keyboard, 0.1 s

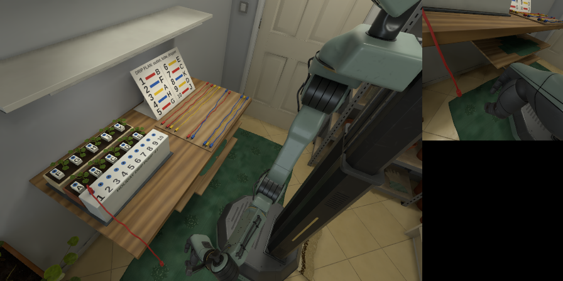R -17 939 241, -39 91 -13, -13 9 99, 14, tips 19 33 148, 21 80 150, 7 52 89, -13 48 80. Base. Camera 1613, 6 72 69, 100 -9 0

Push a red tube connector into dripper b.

> a17 f7 s4 q1 j1
